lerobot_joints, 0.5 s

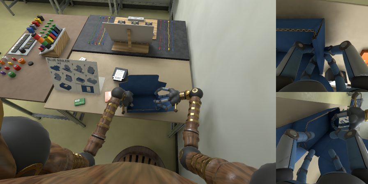R joints -18 7 29 81 53 -97 -53, 576 -71 110, 1 84 -55, 71 38 59, 73, tips 0 -46 179, 47 0 179, 0 47 179, -50 0 180. L joints -30 -9 20 102 5 -76 -26, 558 172 42, 30 -9 -95, -76 58 -30, 8, tips 0 18 169, 17 0 166, 5 -10 167, -14 6 169. Torso joints 572. Base. Camera 99 11 1020, 49 8 -87, 16 -99 0
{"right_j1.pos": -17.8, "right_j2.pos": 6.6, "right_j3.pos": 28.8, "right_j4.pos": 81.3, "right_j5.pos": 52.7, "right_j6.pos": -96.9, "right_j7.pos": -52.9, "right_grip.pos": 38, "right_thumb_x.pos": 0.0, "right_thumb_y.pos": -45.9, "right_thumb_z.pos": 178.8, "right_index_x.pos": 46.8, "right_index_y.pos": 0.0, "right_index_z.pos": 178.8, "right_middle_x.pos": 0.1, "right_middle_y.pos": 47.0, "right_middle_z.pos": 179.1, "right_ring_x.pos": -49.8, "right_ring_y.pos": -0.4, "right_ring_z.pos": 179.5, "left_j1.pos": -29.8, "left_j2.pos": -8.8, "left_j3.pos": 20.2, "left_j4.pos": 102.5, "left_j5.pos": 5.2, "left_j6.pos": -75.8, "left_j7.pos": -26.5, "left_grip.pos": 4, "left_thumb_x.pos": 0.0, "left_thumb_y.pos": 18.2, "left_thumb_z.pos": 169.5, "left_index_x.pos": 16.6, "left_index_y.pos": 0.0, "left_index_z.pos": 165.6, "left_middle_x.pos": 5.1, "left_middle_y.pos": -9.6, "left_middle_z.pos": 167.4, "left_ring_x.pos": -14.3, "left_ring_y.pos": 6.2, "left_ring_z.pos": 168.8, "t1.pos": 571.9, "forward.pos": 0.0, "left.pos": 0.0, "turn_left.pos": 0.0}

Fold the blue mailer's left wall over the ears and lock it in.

{"right_j1.pos": -17.7, "right_j2.pos": 6.8, "right_j3.pos": 28.9, "right_j4.pos": 80.1, "right_j5.pos": 53.1, "right_j6.pos": -96.5, "right_j7.pos": -53.8, "right_grip.pos": 41, "right_thumb_x.pos": 0.0, "right_thumb_y.pos": -52.3, "right_thumb_z.pos": 179.7, "right_index_x.pos": 46.6, "right_index_y.pos": 0.0, "right_index_z.pos": 178.8, "right_middle_x.pos": 0.1, "right_middle_y.pos": 47.0, "right_middle_z.pos": 179.1, "right_ring_x.pos": -54.2, "right_ring_y.pos": -0.9, "right_ring_z.pos": 180.4, "left_j1.pos": -29.1, "left_j2.pos": -9.0, "left_j3.pos": 21.0, "left_j4.pos": 101.6, "left_j5.pos": 7.4, "left_j6.pos": -74.5, "left_j7.pos": -28.0, "left_grip.pos": 0, "left_thumb_x.pos": 1.0, "left_thumb_y.pos": 5.8, "left_thumb_z.pos": 162.9, "left_index_x.pos": 1.7, "left_index_y.pos": 1.0, "left_index_z.pos": 156.4, "left_middle_x.pos": -2.9, "left_middle_y.pos": 13.6, "left_middle_z.pos": 151.8, "left_ring_x.pos": 8.3, "left_ring_y.pos": -7.9, "left_ring_z.pos": 153.4, "t1.pos": 571.4, "forward.pos": 0.0, "left.pos": 0.0, "turn_left.pos": 0.0}
